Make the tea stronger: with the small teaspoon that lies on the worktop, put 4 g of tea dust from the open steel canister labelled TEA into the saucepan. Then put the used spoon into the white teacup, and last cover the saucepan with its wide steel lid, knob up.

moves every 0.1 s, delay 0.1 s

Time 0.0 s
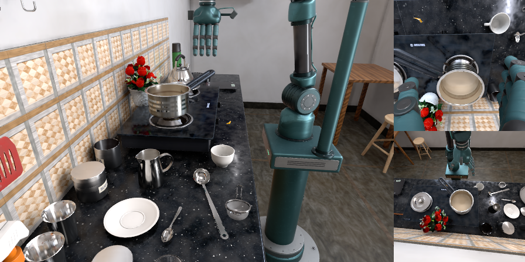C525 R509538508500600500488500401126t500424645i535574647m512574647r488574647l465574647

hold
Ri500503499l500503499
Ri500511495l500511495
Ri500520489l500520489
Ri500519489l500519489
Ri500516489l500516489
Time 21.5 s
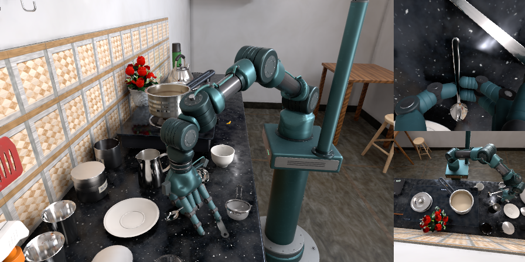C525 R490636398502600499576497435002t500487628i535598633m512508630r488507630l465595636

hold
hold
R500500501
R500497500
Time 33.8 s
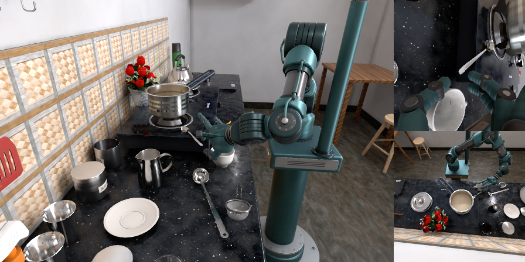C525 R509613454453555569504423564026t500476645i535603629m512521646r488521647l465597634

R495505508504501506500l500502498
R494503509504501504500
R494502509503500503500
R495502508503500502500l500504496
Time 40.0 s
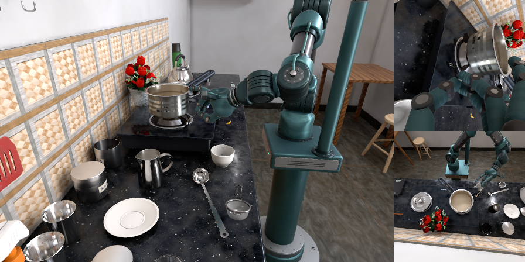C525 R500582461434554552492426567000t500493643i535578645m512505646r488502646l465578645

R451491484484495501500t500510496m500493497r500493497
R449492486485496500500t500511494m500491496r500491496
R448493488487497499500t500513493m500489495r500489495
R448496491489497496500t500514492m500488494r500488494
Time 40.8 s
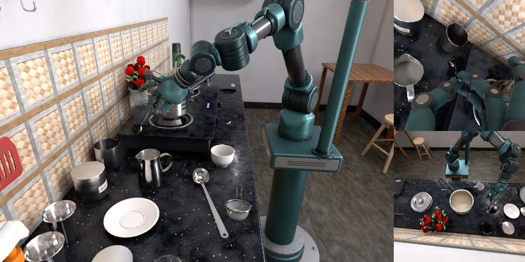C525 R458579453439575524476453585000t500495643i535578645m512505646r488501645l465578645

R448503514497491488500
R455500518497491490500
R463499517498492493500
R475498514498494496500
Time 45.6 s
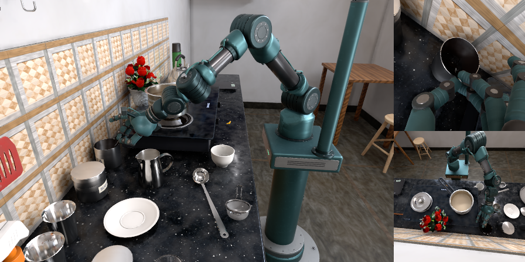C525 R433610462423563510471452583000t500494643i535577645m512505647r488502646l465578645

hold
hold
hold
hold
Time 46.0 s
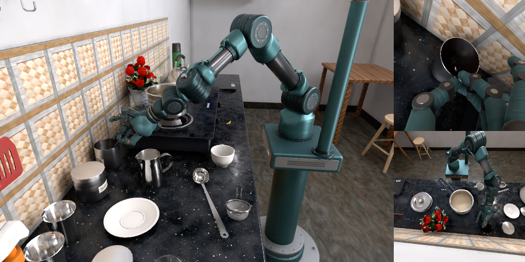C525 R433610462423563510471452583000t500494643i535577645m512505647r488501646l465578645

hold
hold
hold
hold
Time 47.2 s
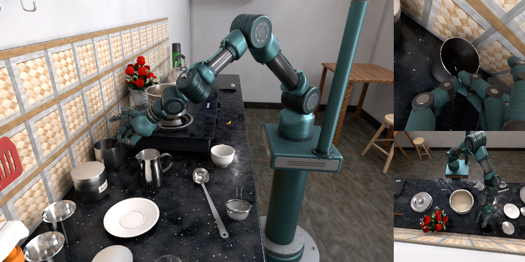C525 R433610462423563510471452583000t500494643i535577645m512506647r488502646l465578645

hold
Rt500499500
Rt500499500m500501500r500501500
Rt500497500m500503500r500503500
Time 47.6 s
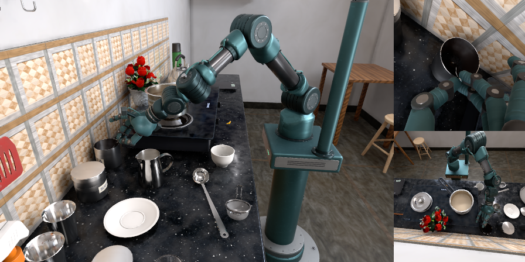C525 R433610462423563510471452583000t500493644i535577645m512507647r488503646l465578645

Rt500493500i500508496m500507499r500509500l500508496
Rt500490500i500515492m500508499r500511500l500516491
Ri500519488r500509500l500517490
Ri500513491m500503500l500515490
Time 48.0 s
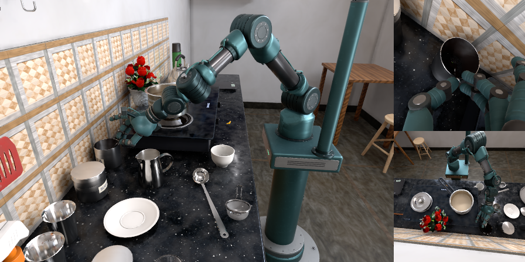C525 R433610462423563510471452583005t500488644i535585642m512513646r488510646l465585642

Ri500511492l500510492
Rl500507495
Ri500504496
Ri500502498
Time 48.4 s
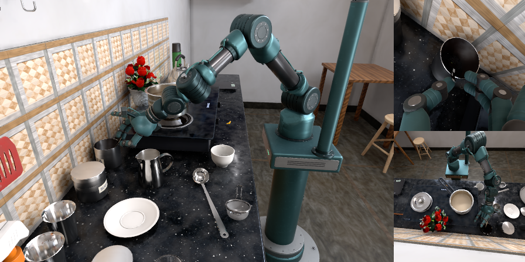C525 R433610462423563510471452583014t500483644i535601630m512516646r488515646l465601630

Rl500501499
hold
hold
hold
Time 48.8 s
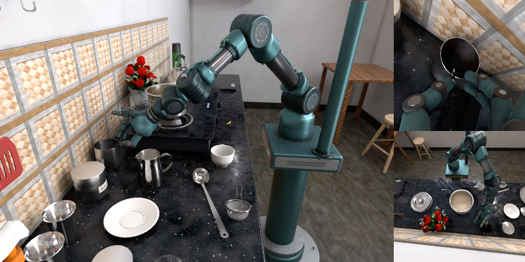C525 R433610462423563510471452583015t500482644i535603629m512516646r488515646l465602629

hold
hold
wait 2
Rt500501500m500498500r500498500
Rt500504500m500496500r500495500
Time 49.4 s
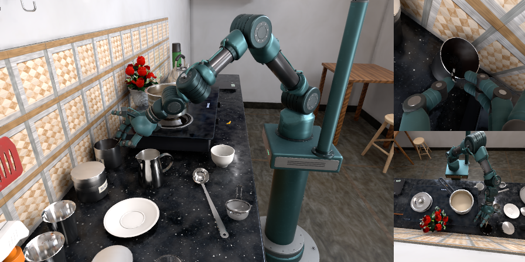C525 R433610462423563510471452583015t500482644i535603629m512516646r488515646l465602629

Rm500496500
Rt500504501m500495500r500495500
Rt500504500m500495500r500495500
Rt500504500m500495500r500495500
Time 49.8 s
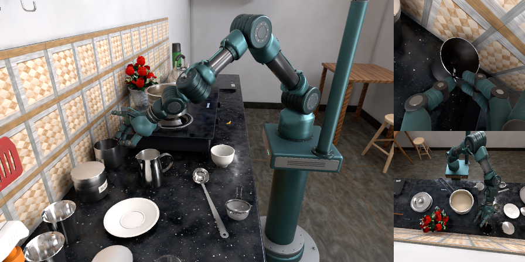C525 R433610462423563510471452583006t500486644i535603629m512511646r488510647l465602629

Rt500505500m500495500r500495500
Rm500496500
Rt500504500m500497500
Rm500499500
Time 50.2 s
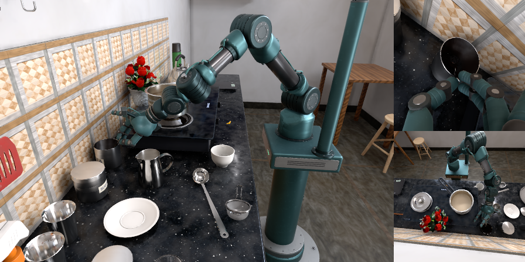C525 R433610462423563510471452583000t500489644i535603629m512506647r488505647l465602629

Rt500507497i500497503m500494497r500494497l500497502
Rt500513493i500494505m500488494r500488494l500494505
Rt500518490i500494505m500484491r500485492l500494505
Ri500494505m500485492l500494505
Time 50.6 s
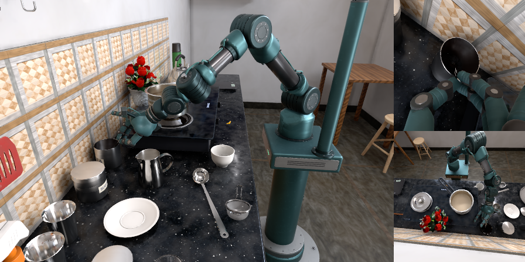C525 R433610462423563510471452583000t500493643i535599632m512504646r488501645l465599632

Ri500494505l500494505
Ri500493505m500485493l500493505
Ri500493505l500493504
Rl500493504
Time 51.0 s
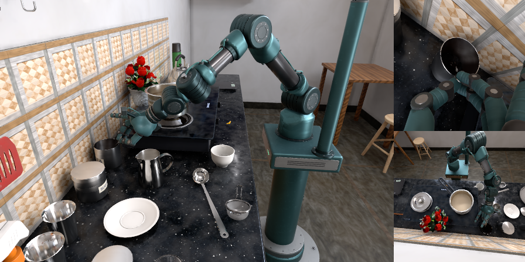C525 R433610462423563510471452583000t500494643i535593637m512503646r488500645l465592637

Ri500495503l500493504
Ri500497502l500493504
Ri500497502l500493504
Ri500498501l500494503
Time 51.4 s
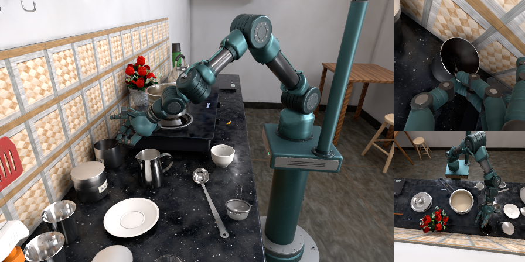C525 R433610462423563510471452583000t500493643i535587641m512503646r488500645l465583643

hold
hold
Ri500498501m500485492
hold
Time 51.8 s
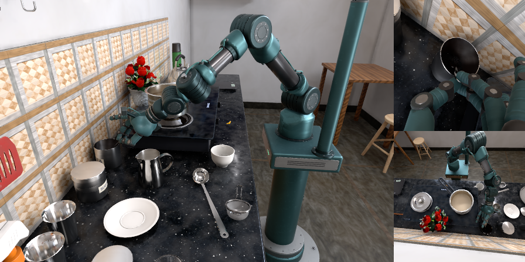C525 R433610462423563510471452583000t500493643i535585642m512503646r488500645l465578645

hold
hold
hold
hold
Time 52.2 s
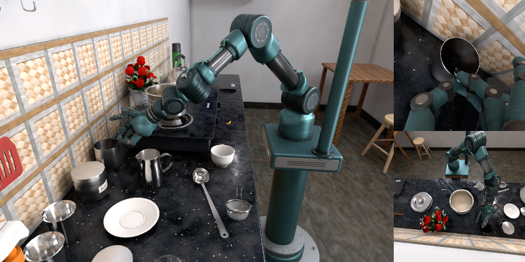C525 R433610462423563510471452583000t500493643i535583643m512503646r488500645l465578645

R498500500
R496500500499500501500
R494501500497501502500
R492501499496502503500
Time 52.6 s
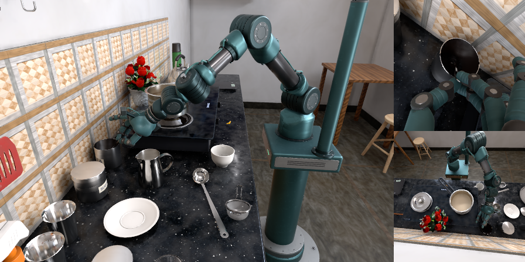C525 R431610462422562509472453583000t500493643i535583643m512503646r488500645l465578645

R493502499497502505500
R497501499498501507500
R503501498500500510500
R506501498502500512500
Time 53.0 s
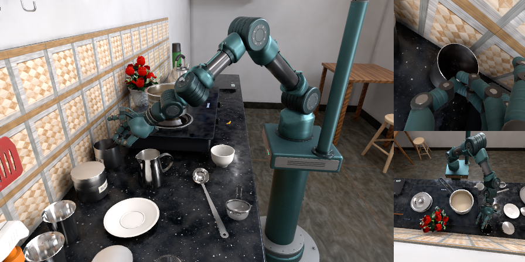C525 R429610462418556509478454586000t500493643i535583643m512503646r488500645l465578645

R509501499502500513500
R509500499502500514500
R509498499502500514500
R509498498502500513500
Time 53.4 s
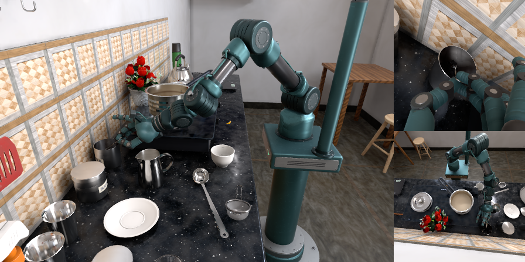C525 R433610461409540510487448584000t500493643i535583643m512503646r488500645l465578645

R508496499502500513500
R507495499502500513500
R508490498502500513500
R509485498502501512500
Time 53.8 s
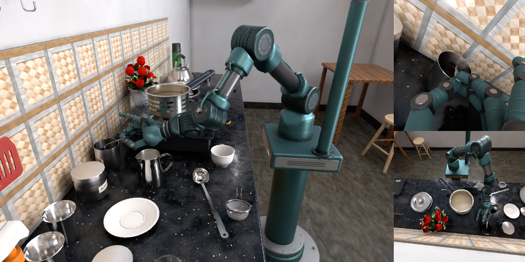C525 R436608461403522510496444583000t500493643i535583643m512503646r488500645l465578645

R509478498502501509500
R509473499501500506500
R511468502500500504500
R514465505500501502500
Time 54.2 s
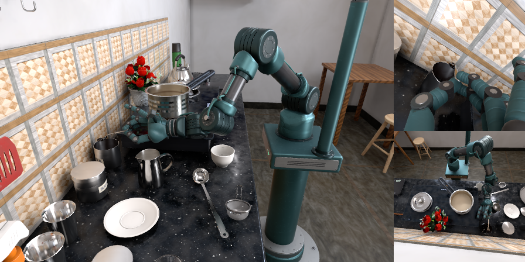C525 R439600460401511511503443582000t500493643i535583643m512503646r488500645l465578645

R517462508500502501500
R520461511501502501500
R521461512500502501500
R521462512500502501500
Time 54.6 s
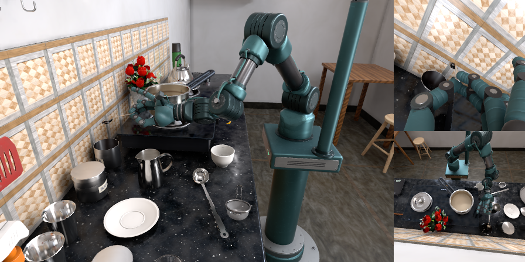C525 R448582464401508513506442581000t500494643i535583643m512503646r488500645l465578645

R522463514500502500500
R522467515500503500500
R523471518500503500500
R524475519500503500500
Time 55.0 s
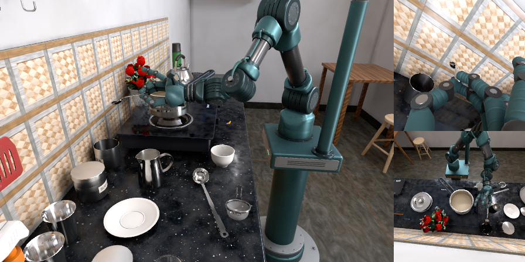C525 R457567470402508516509443581000t500494643i535583643m512503646r488500645l465578645

R526480522500503500500
R527485525500503500500
R528490528500503500500
R528494530500504499500
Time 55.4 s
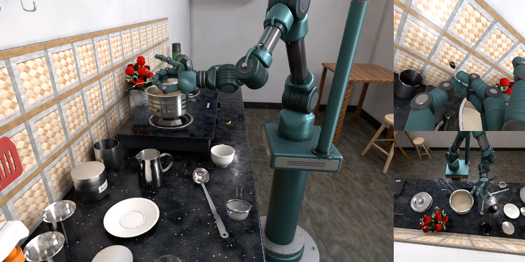C525 R467560478402508519511443581000t500494643i535583643m512503646r488500645l465578645

R529497532500504499500
R530499533500504499500t500515492i500499500m500484491
R530500533499504499500
R527500532499503497500i500498501
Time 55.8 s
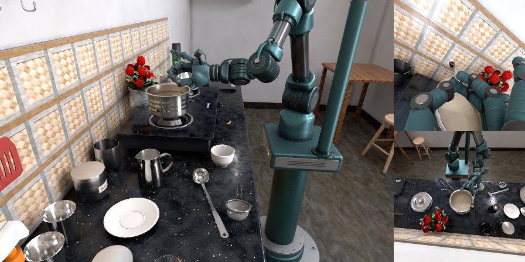C525 R481559493404510525515443581000t500493643i535582643m512503646r488500645l465578645

R518497528498501491500i500497501
R508494521497498485500
R501491515495496481500
R498490512494494479500i500498501
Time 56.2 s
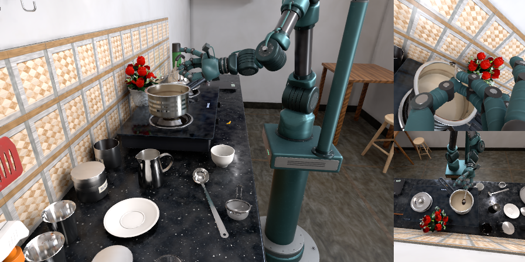C525 R487557504406525524506444583000t500493643i535579645m512503646r488500645l465578645

R495488510494492478500
R492488509495492477500
R489488508496492477500
R487488507497492477500
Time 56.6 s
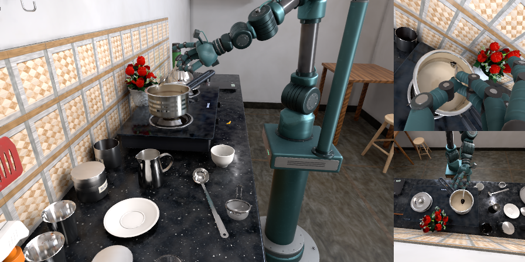C525 R485553508417555512481452586000t500493643i535577645m512503646r488500645l465578645

R485488508497492477500
R483489507497492477500
R484490507498493480500
R487492506498494483500
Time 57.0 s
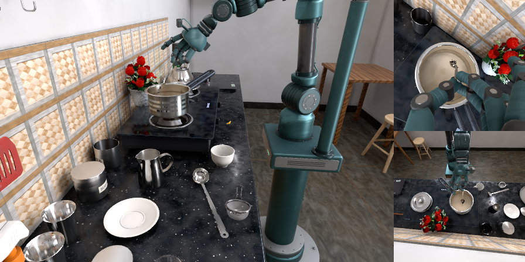C525 R479549511438579501458466584000t500493643i535577645m512503646r488500645l465578645

R491494504499496488500
R494497502499498492500
hold
R500500501
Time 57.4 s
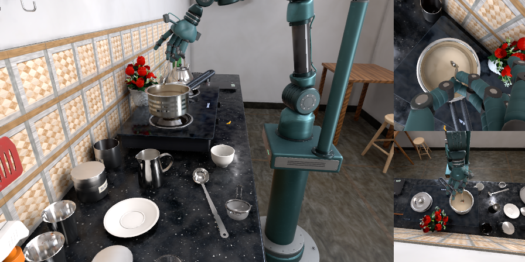C525 R475547512452588497449475582000t500493643i535577645m512503646r488500645l465578645

hold
R500500500
hold
hold
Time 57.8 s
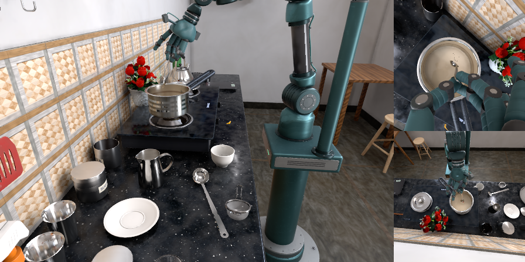C525 R476547512452588497449475582000t500493643i535577645m512503646r488500645l465578645

hold
hold
hold
hold
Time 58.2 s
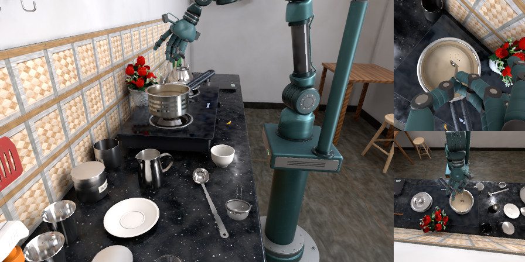C525 R476547512452588497449475582000t500493643i535577645m512503646r488500645l465578645

hold
hold
hold
hold
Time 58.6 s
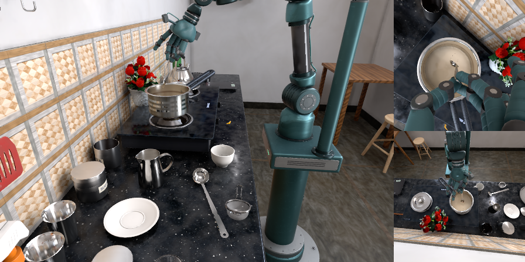C525 R476547512452588497449475582000t500493643i535577645m512503646r488500645l465578645

hold
hold
hold
hold
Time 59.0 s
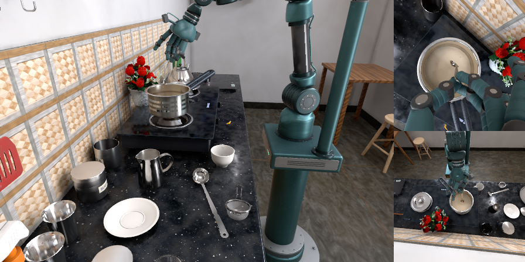C525 R476547512452587497449475582000t500493643i535577645m512503646r488500645l465578645

hold
hold
hold
hold
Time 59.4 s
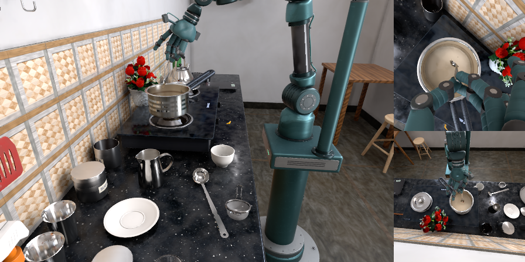C525 R476547512452587497449475582000t500493643i535577645m512503646r488500645l465578645

hold
hold
hold
hold
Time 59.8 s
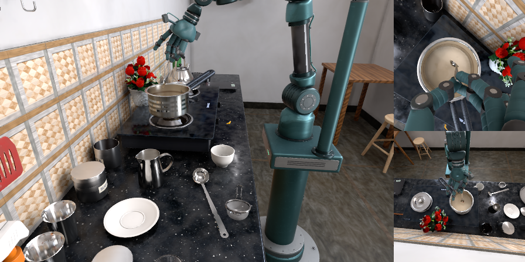C525 R476547512452587497449475582000t500493643i535577645m512503646r488500645l465578645

hold
hold
hold
hold
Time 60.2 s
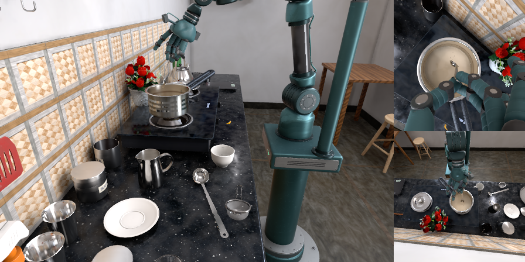C525 R476547512452588497449475582000t500493643i535577645m512503646r488500645l465578645

hold
hold
hold
hold
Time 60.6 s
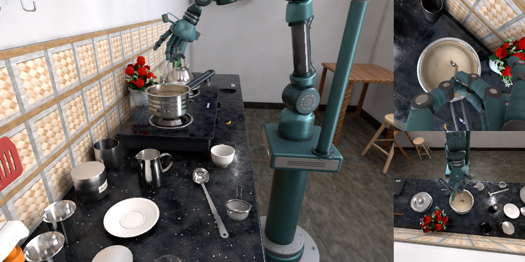C525 R476547512452588497449475582000t500493643i535577645m512503646r488500645l465578645

hold
hold
hold
hold
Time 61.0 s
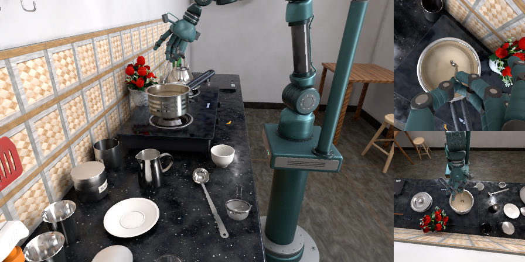C525 R476547512452587497449475582000t500493643i535577645m512503646r488500645l465578645

hold
hold
hold
hold
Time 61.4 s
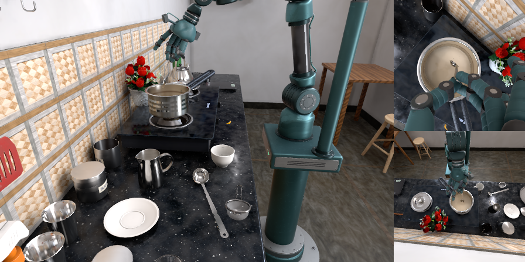C525 R476547512452588497449475582000t500493643i535577645m512503646r488500645l465578645

hold
hold
hold
hold
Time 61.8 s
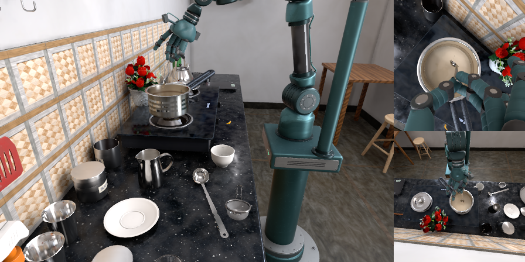C525 R476547512452587497449475582000t500493643i535577645m512503646r488500645l465578645

hold
hold
hold
hold
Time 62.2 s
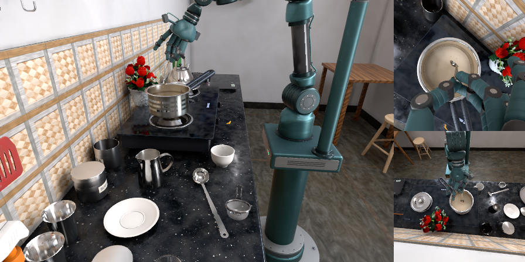C525 R476547512452587497449475582000t500493643i535577645m512503646r488500645l465578645

hold
Rt500514493m500483491r500488494
hold
hold
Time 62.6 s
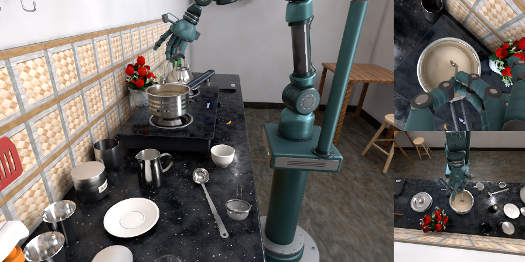C525 R476547512452588497449475582000t500493643i535577645m512503646r488500645l465578645

hold
hold
hold
hold
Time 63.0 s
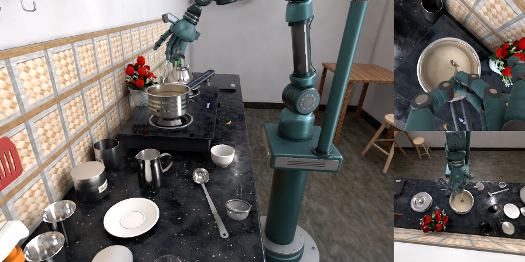C525 R475547512452587497449475582000t500493643i535577645m512503646r488500645l465578645

hold
hold
hold
hold
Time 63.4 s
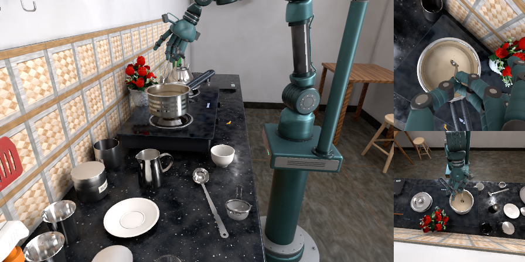C525 R476547512452588497449475582000t500493643i535577645m512503646r488500645l465578645

hold
hold
hold
hold
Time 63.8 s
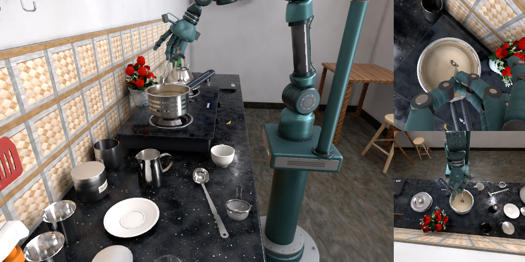C525 R476547512452588497449475582000t500493643i535577645m512503646r488500645l465578645

hold
hold
hold
hold
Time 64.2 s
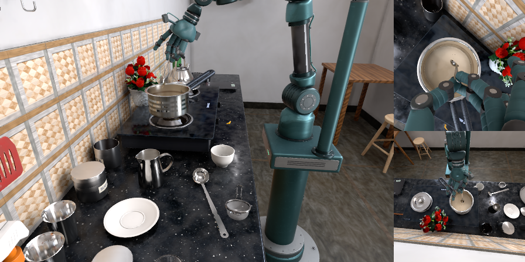C525 R476547512452588497449475582000t500493643i535577645m512503646r488500645l465578645

hold
hold
hold
hold
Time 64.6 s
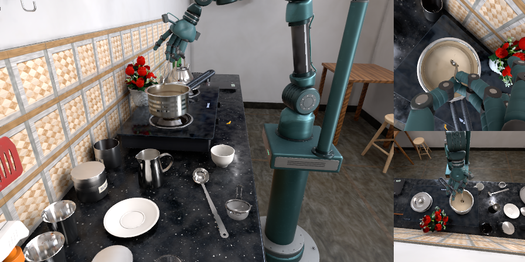C525 R476547512452588497449475582000t500493643i535577645m512503646r488500645l465578645

hold
hold
hold
hold
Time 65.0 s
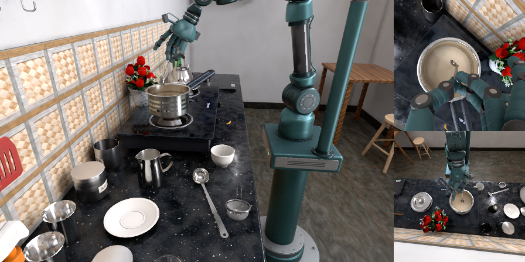C525 R476547512452588497449475582000t500493643i535577645m512503646r488500645l465578645

hold
hold
hold
hold
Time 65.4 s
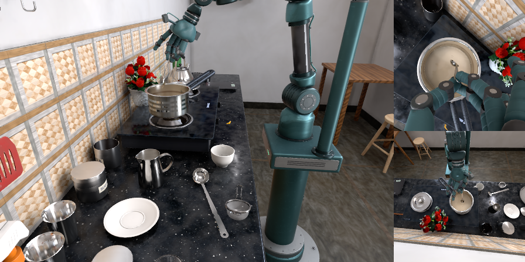C525 R476547512452588497449475582000t500493643i535577645m512503646r488500645l465578645

hold
hold
hold
hold
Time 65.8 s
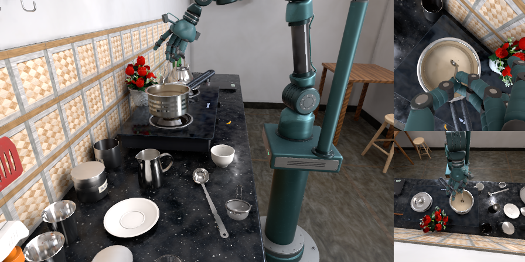C525 R476547512452587497449475582000t500493643i535577645m512503646r488500645l465578645

hold
hold
hold
hold
